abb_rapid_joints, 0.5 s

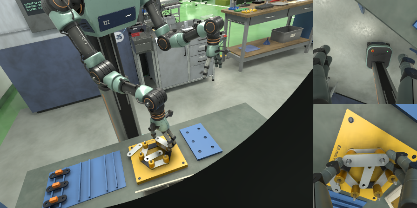R joints 17 -6 71 -6 -88 1, 507 -191 60, 0 0 -100, 100 1 0, 81, tips 0 -50 145, 12 48 147, -12 48 147. L joints 18 4 97 5 -115 91, 497 261 209, 0 0 -100, 0 -100 0, 126, tips 0 75 145, 12 -74 147, -12 -74 147. Torso joints 945. Base. Camera 937 -578 680, -61 55 -58, 73 67 -14
T_ROB_R: MoveAbsJ [16.7,-5.8,71.0,-5.5,-87.8,1.3], vmax, fine, tool0;
T_ROB_R: g_MoveTo 80.6;
T_ROB_R: Set_thumb [0.0,-49.8,145.3];
T_ROB_R: Set_index [11.5,48.3,146.6];
T_ROB_R: Set_middle [-11.5,47.5,146.5];
T_ROB_L: MoveAbsJ [17.7,4.3,97.2,4.5,-114.9,90.6], vmax, fine, tool0;
T_ROB_L: g_MoveTo 126.1;
T_ROB_L: Set_thumb [0.0,75.1,145.4];
T_ROB_L: Set_index [11.5,-74.1,146.5];
T_ROB_L: Set_middle [-11.5,-74.1,146.5];
Set_torso [945.0];
Set_base [0.0,0.0,0.0];

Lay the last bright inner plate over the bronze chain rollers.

T_ROB_R: MoveAbsJ [16.3,-6.2,74.5,-5.9,-90.8,1.1], vmax, fine, tool0;
T_ROB_R: g_MoveTo 82.4;
T_ROB_R: Set_thumb [0.0,-51.7,145.3];
T_ROB_R: Set_index [11.5,49.9,146.6];
T_ROB_R: Set_middle [-11.5,49.1,146.5];
T_ROB_L: MoveAbsJ [17.7,4.3,97.3,4.6,-115.0,90.6], vmax, fine, tool0;
Set_base [0.0,-0.1,0.0];
